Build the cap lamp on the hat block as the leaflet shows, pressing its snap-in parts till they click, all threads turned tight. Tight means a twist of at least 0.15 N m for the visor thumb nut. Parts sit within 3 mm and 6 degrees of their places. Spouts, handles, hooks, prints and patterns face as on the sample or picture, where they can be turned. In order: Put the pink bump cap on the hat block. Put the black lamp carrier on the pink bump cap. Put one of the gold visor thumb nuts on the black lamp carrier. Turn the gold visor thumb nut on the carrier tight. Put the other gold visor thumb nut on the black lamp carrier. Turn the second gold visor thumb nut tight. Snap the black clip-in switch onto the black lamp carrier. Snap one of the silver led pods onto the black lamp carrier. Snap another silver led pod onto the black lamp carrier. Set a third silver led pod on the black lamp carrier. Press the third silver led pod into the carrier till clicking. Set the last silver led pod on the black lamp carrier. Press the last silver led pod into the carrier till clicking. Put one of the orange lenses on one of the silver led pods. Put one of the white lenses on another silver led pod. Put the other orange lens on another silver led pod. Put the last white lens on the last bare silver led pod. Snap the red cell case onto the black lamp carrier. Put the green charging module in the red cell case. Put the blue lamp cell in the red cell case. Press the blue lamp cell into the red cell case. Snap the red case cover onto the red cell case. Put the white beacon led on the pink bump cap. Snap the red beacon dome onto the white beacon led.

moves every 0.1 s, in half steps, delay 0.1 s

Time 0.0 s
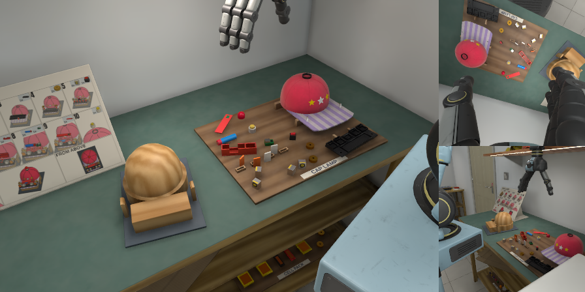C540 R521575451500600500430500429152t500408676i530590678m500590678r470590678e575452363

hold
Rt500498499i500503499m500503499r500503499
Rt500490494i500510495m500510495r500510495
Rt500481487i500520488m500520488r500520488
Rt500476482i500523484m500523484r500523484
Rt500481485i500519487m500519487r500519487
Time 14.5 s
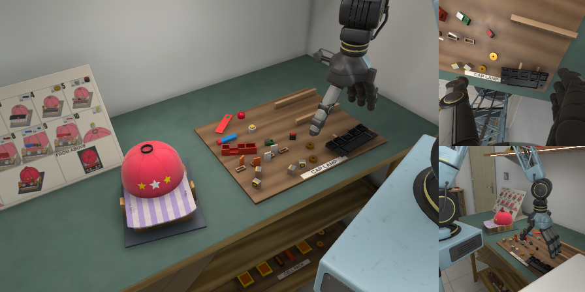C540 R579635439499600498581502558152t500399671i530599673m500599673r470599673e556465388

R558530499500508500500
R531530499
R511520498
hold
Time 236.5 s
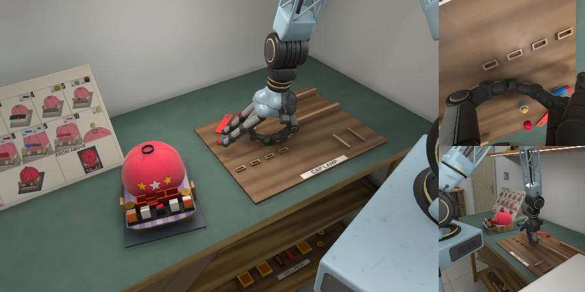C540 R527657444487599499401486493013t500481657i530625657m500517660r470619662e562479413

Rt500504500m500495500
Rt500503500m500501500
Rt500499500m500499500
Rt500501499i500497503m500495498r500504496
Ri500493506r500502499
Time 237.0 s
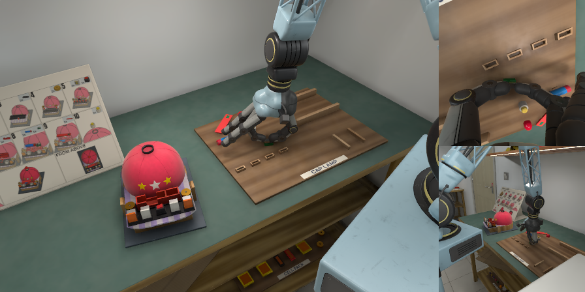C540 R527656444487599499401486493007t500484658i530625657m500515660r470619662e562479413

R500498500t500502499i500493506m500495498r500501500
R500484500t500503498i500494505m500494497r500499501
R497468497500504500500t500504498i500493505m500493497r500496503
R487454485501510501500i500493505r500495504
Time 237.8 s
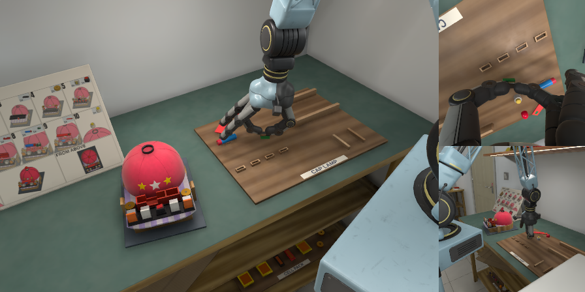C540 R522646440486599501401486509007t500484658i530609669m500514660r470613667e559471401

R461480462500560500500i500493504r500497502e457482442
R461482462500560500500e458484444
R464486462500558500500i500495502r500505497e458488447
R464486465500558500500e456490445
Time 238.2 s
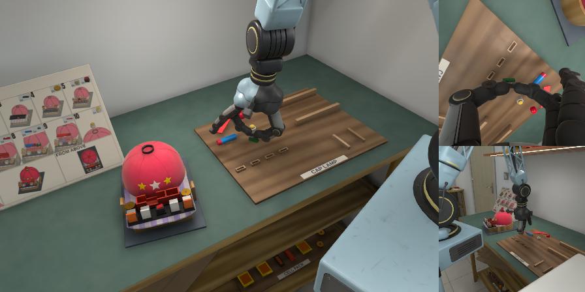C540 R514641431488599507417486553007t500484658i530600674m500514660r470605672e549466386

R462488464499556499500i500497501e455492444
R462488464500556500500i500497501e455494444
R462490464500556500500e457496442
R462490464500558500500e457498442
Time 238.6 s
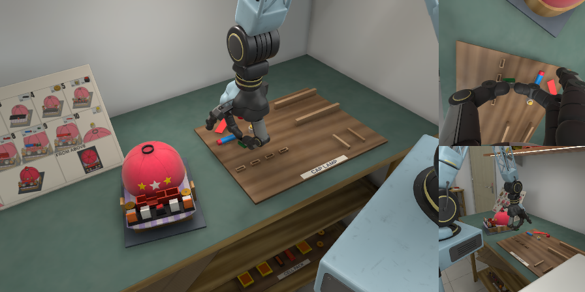C540 R506639424492599511444486581007t500484658i530596676m500514660r470608670e540465375

R462490464500558500500e461500444
R462490467500558500500e463502447
R462490467500556500500e467502451
R462490464500556500500e471504456
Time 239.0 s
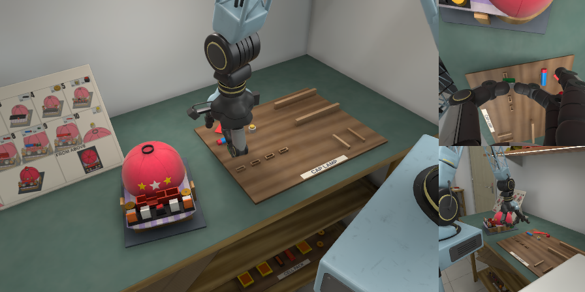C540 R499637417497599513481486597007t500484658i530595676m500514660r470608670e533465364

R462490464500558500500e469504453
R462492464500560500500e465508448
R460492464499562499500e462512443
R458490459499564499500e461514438
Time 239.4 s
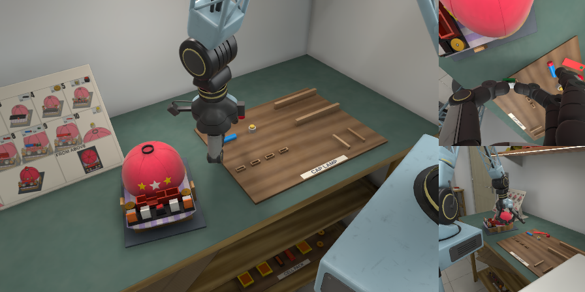C540 R491635410503599514521486597007t500484658i530595676m500514660r470608670e526466353

R454488458500568500500
R450488453500576500500
R445490450500584500500
R444490449500584500500
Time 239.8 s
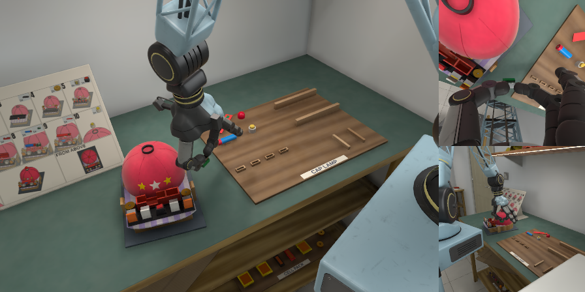C540 R482633401510599510566486574007t500484658i530595676m500514660r470608670e518470340

R445492447500578500500
R448498450500562500500
R452504455500542500500
R465514467500522500500
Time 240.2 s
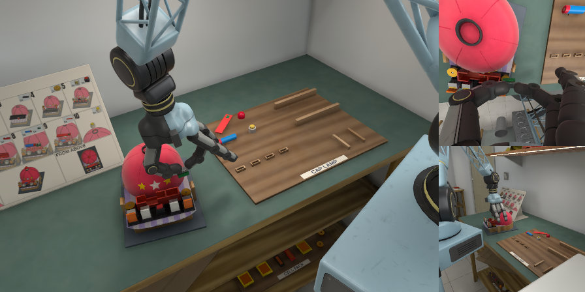C540 R471632390514599505593485533007t500484658i530595676m500514660r470608670e512475329

R480522480
R491520492
R499510499499500501500
hold
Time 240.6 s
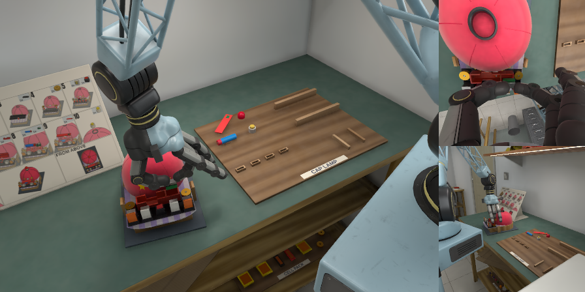C540 R467635386514599504595485527007t500484658i530595676m500514660r470608670e509478328

R501498501
hold
hold
R500506500
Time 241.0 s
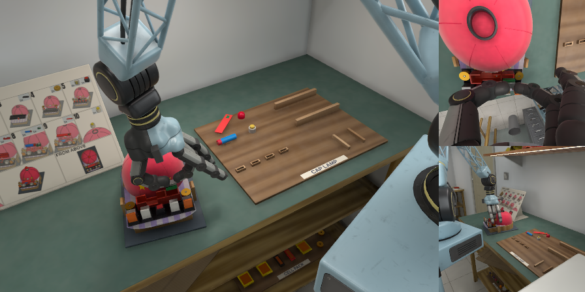C540 R467635386514599504595486527007t500484658i530595676m500514660r470608670e509477329

R499512499
R499516499501500501500
R499514499
R501512499
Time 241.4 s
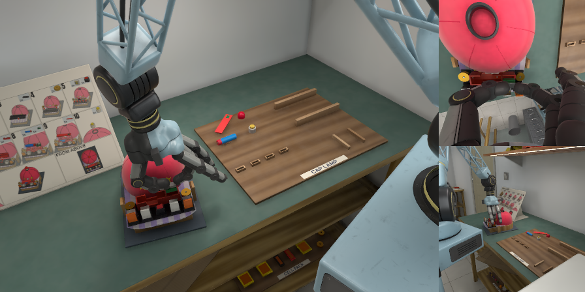C540 R467638386513599504595486527007t500484658i530595676m500514660r470608670e507479329

R500510500
R500508500
hold
R501502501
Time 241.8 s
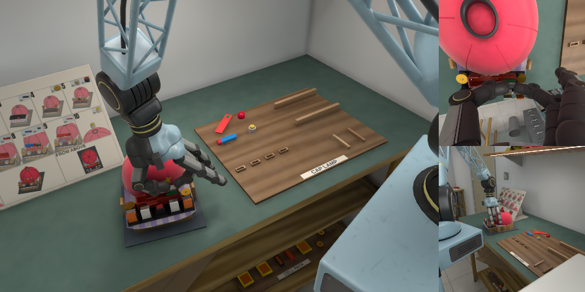C540 R467639386513599504595486527007t500484658i530595676m500514660r470608670e506479329

hold
hold
hold
R500506500
R500510500
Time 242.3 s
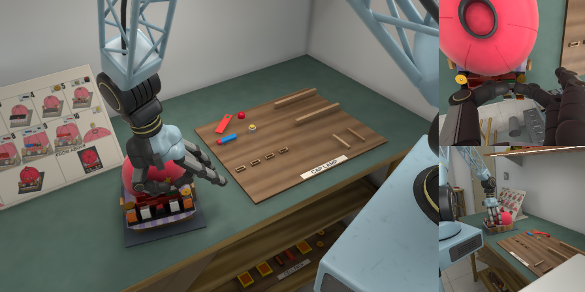C540 R467640386513599504595486527007t500484658i530595676m500514660r470608670e506480329

R500512500
R500508500
hold
hold
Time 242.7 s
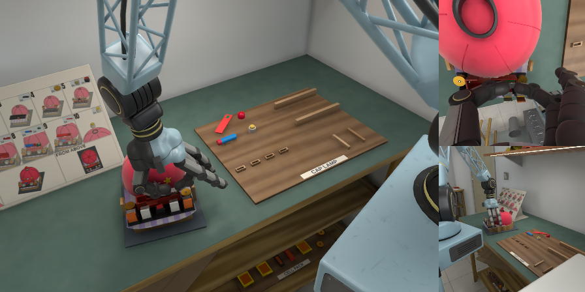C540 R467642386513599504595486527007t500484658i530595676m500514660r470608670e505481330

Rt500503498m500495497
R500500500t500500501m500499500
R500496500t500499500m500501500
R500490500
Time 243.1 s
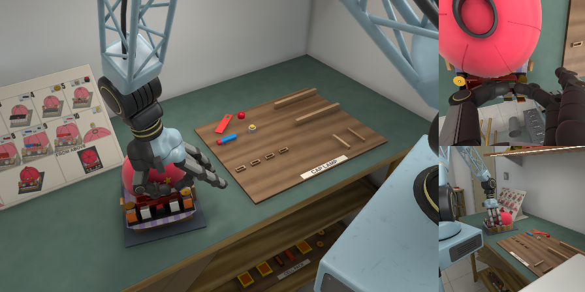C540 R467641386513599504595486527007t500484658i530595676m500514660r470608670e505480329

R500476500t500498500i500502499m500502500r500501499
R503460500t500495500i500514492m500505500r500508494
R512448505t500492500i500520489m500508500r500507495
R526446509499498501500t500490500i500518489m500510500r500514489
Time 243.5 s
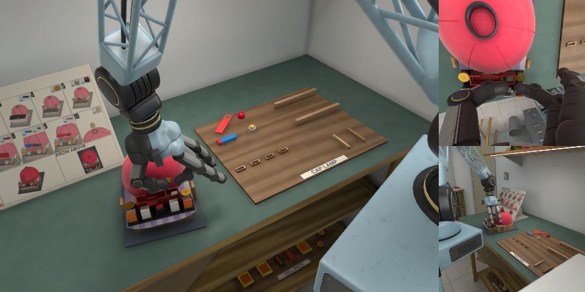C540 R468634386513599504595486527016t500479658i530607670m500519660r470611668e510476328

R552460523499496501500t500489500i500513491m500511500
R581480537497494503500t500488502i500511492m500511500r500509493
R602502557498492504500t500488504i500508494m500511503r500509492
R609514572498488507500t500488509m500511508r500505496e535478563
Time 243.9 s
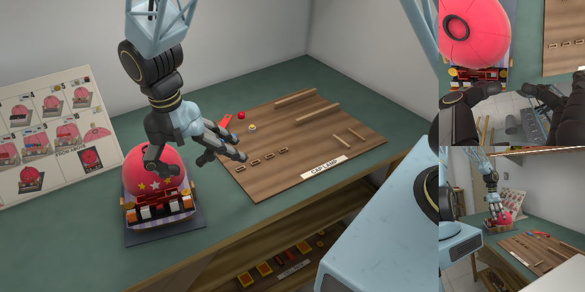C540 R482629393510599503595489531043t500466660i530623658m500532661r470621660e520469335

R597524588498486507500t500489512i500501499m500512513r500503497e506498561
R579528604497486505500t500489513m500510513e477520558
R554532621497488505500r500501499e448542559
R533532634498488507500i500501499r500501499e433558563
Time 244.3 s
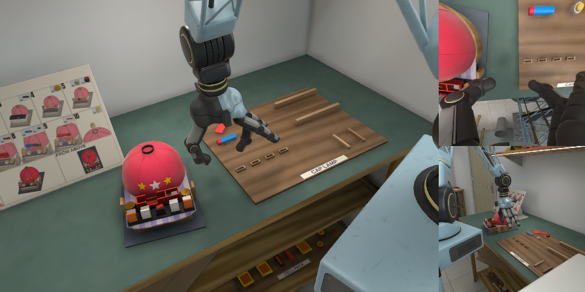C540 R498635414505600501592495540071t500452674i530624658m500546676r470624658e517472348

R515530631500488506500e440560574
R503530626498490504500e461552588
R496530613498492504500e476546591
R493532600500494503500
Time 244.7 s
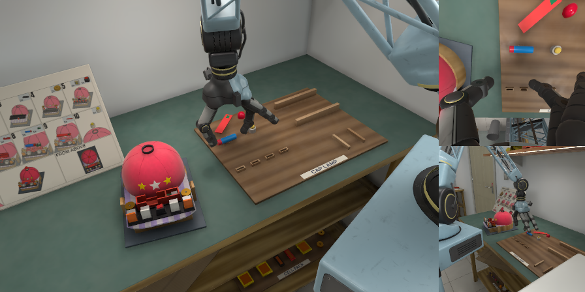C540 R500641439502600499589499546072t500451676i530625657m500546677r470624657e508483365

R490534573
R493534544
R496526520
R500512506
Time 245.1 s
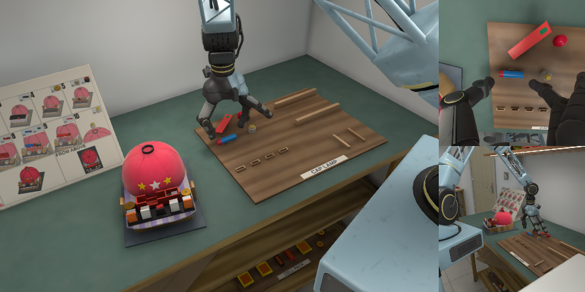C540 R498648450501600499588499547071t500452675i530625657m500546677r470624657e504490374

R499502499501500501500
hold
hold
R500516500
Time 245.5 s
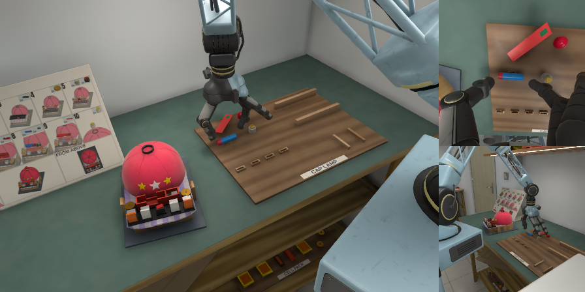C540 R498648450501600500588500547071t500452675i530625657m500546677r470624657e504490375

R500530500
R500536500
R500530500
R500522497
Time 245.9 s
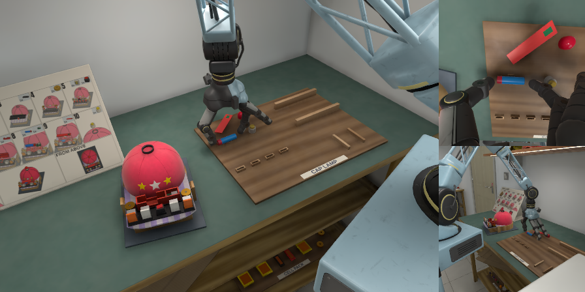C540 R498654450501600500588499547071t500452675i530625657m500546677r470624657e502494378

R500514500
R499508501
hold
hold
Rt500504495m500496495
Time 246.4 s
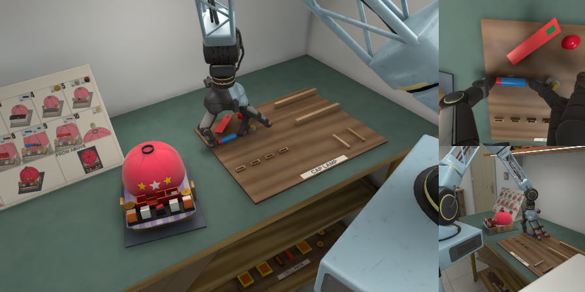C540 R498655450501600500588499547071t500451675i530625657m500546677r470624657e502494379

Rt500505493m500495493
Rt500506493m500495493
Rt500505492m500496492
Rt500504493m500497494
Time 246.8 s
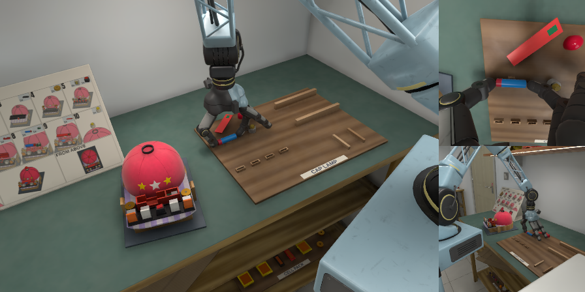C540 R498656450501600500588500547060t500457668i530625657m500540669r470624657e502495379

Rt500502501i500499501m500497501r500499501
Rt500503504i500494505m500493503r500493506
Rt500505504i500493506m500489501
R501492499i500492506r500492506
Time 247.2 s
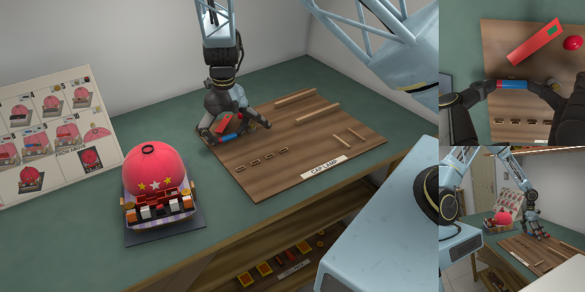C540 R498656450501600500588500547057t500458668i530621660m500539669r470621660e502495379

R501476499t500507497i500492506m500490495r500492506
R499454496500494500500t500508496i500492506r500492506
R495434491500484500500i500492505m500491496r500492505
R488424481500466500500i500492505r500492505
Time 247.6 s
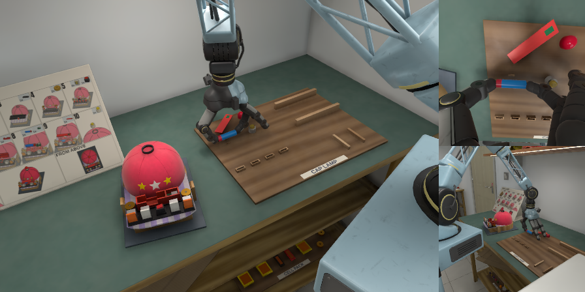C540 R498650450501600500587500550056t500458668i530612667m500538667r470611667e505489375

R479422468500444500500i500492505r500492505
R471428456500426500500i500492505r500492505e542444454
R465436448499416499500t500506499i500492505r500492504e544448456
R460448440499414499500e543454461
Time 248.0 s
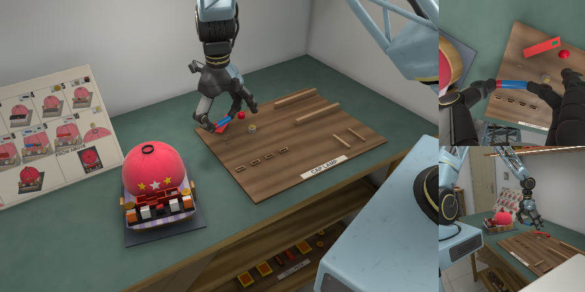C540 R493635443500600500559500581056t500459667i530602673m500538667r470601673e514478366

R457456434499414499500e543458464
R454462431500414500500i500499500m500490498r500497501e539464468
R453466429500414500500
R452470428499414499500
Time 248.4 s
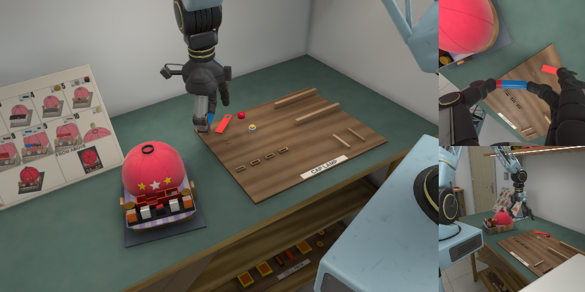C540 R484626429500600501501499600056t500458667i530597676m500538667r470596676e523470359

R452474428497416500500t500507498i500498500
R450478426497416500500
R450482426499414501500i500497501
R450484426500414500500
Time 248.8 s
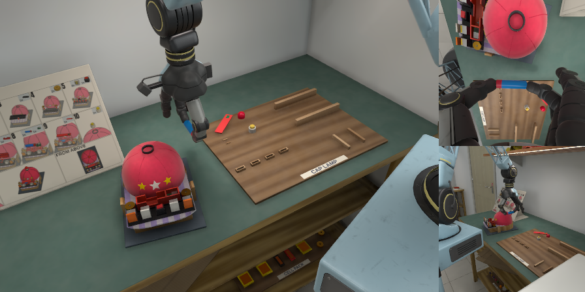C540 R475621414501600500444500583056t500458667i530595676m500538667r470595676e528466355

R450488426500416500500
R449494425500416500500
R449498425499414501500
R450508426497416500500
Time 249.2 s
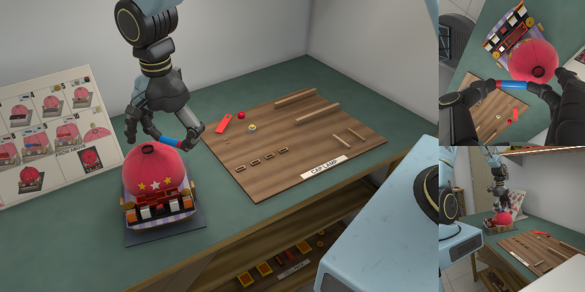C540 R464619399500600501407500536056t500458667i530594676m500538667r470595676e530464353

R452522431499418499500e476512497
R457540439500430500500e465520499
R467556451500448500500
R482558471499470501500
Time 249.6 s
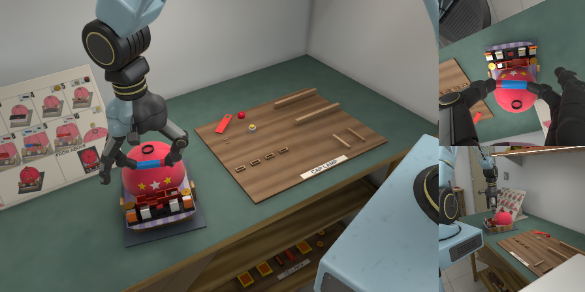C540 R456623386501600500401501487056t500458667i530594676m500538667r470595676e526467353

R492552488
R497534497
hold
R500502500
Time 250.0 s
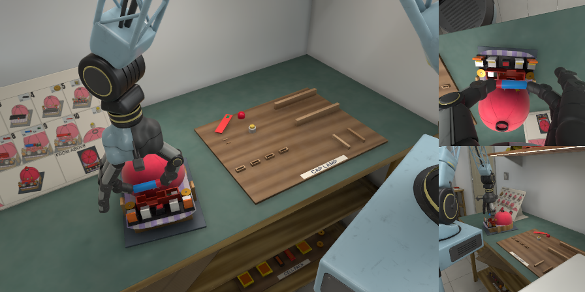C540 R453634382501600500404501474056t500458667i530594676m500538667r470595676e518472355

hold
hold
R501506501500498503500
R501512501500496506500
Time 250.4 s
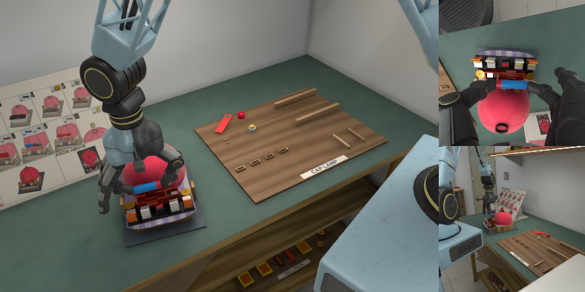C540 R453634382500600500403500474056t500458667i530594676m500538667r470595676e518472355

R504516502498496507500
R501518501498496507500
R501518501498498507500
R501518499
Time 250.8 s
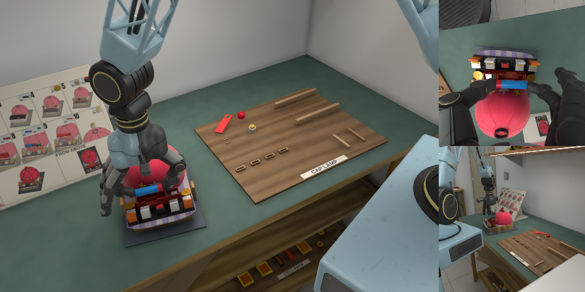C540 R454637383496600499404496471056t500458667i530594676m500538667r470595676e519472358

R503516500
R500514500
R500514500
R500514500
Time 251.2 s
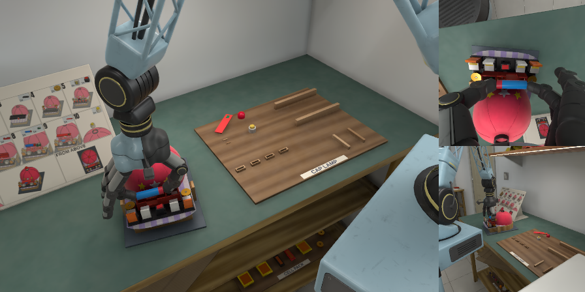C540 R454639383495600499404495471056t500459666i530594676m500539668r470595676e517473359

hold
R497514500
R497512500
hold
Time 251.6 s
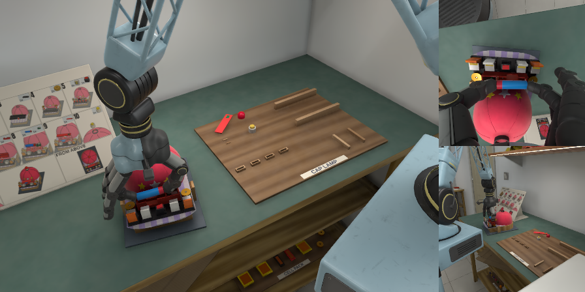C540 R454639383496600499404496471056t500460665i530594676m500539668r470595676e517474359

hold
R495512497
R495512494
R495512494
hold
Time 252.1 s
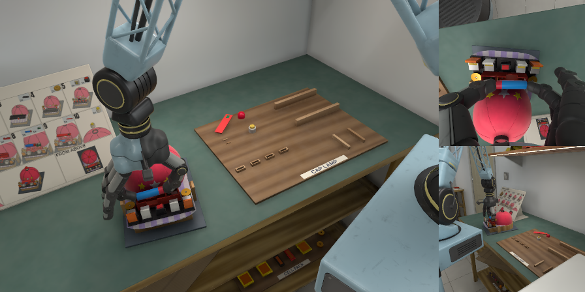C540 R454639383496600499404496471056t500459665i530594676m500538668r470595676e517474358

R497512497
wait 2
R496512496
R496512493497502505500
R498512494
R500512494
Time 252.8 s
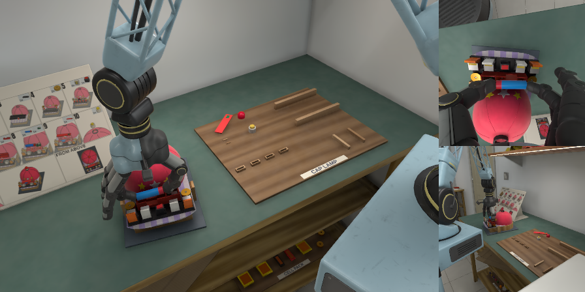C540 R454639383496600499404496472056t500458665i530594676m500538668r470595676e517473358

R500514497497498503500
R499512499
R495512497
hold
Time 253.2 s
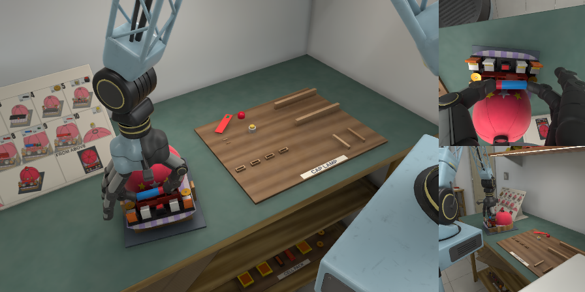C540 R454639383496600499404496471056t500458665i530594676m500538668r470595676e517474359

hold
hold
R499512496
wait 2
R496504496
R496498496
